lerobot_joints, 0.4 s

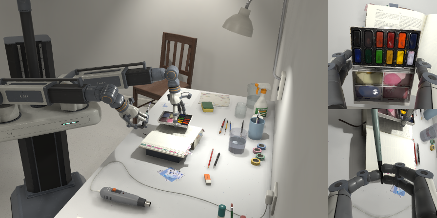R joints -47 98 156 27 -69 -6, 443 403 151, 1 63 -78, 64 59 49, 0, tips 0 -11 129, 12 6 130, -12 7 131. L joints 56 100 105 1 -89 81, 365 639 117, 12 15 -98, 73 -68 -2, 121, tips 0 73 146, 12 -65 147, -12 -65 147. Torso joints 506. Camera 1662 -118 872, -80 41 -43, 44 90 3
{"right_j1.pos": -47.1, "right_j2.pos": 97.7, "right_j3.pos": 156.3, "right_j4.pos": 26.7, "right_j5.pos": -68.8, "right_j6.pos": -6.0, "right_grip.pos": 0, "right_thumb_x.pos": 0.0, "right_thumb_y.pos": -10.7, "right_thumb_z.pos": 128.8, "right_index_x.pos": 11.5, "right_index_y.pos": 6.3, "right_index_z.pos": 130.3, "right_middle_x.pos": -11.5, "right_middle_y.pos": 6.9, "right_middle_z.pos": 130.5, "left_j1.pos": 56.4, "left_j2.pos": 100.1, "left_j3.pos": 104.8, "left_j4.pos": 0.7, "left_j5.pos": -88.9, "left_j6.pos": 80.7, "left_grip.pos": 96, "left_thumb_x.pos": 0.0, "left_thumb_y.pos": 73.4, "left_thumb_z.pos": 146.3, "left_index_x.pos": 11.5, "left_index_y.pos": -65.0, "left_index_z.pos": 147.1, "left_middle_x.pos": -11.5, "left_middle_y.pos": -64.9, "left_middle_z.pos": 146.7, "t1.pos": 505.7}

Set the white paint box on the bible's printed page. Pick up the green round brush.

{"right_j1.pos": -44.7, "right_j2.pos": 96.7, "right_j3.pos": 154.3, "right_j4.pos": 32.6, "right_j5.pos": -65.8, "right_j6.pos": -23.6, "right_grip.pos": 0, "right_thumb_x.pos": 0.0, "right_thumb_y.pos": -4.9, "right_thumb_z.pos": 125.8, "right_index_x.pos": 11.5, "right_index_y.pos": 2.0, "right_index_z.pos": 127.8, "right_middle_x.pos": -11.5, "right_middle_y.pos": 2.0, "right_middle_z.pos": 127.6, "left_j1.pos": 54.9, "left_j2.pos": 97.6, "left_j3.pos": 113.1, "left_j4.pos": 1.7, "left_j5.pos": -86.1, "left_j6.pos": 75.7, "left_grip.pos": 84, "left_thumb_x.pos": 0.0, "left_thumb_y.pos": 62.6, "left_thumb_z.pos": 149.5, "left_index_x.pos": 11.5, "left_index_y.pos": -54.8, "left_index_z.pos": 149.0, "left_middle_x.pos": -11.5, "left_middle_y.pos": -55.5, "left_middle_z.pos": 148.6, "t1.pos": 505.8}
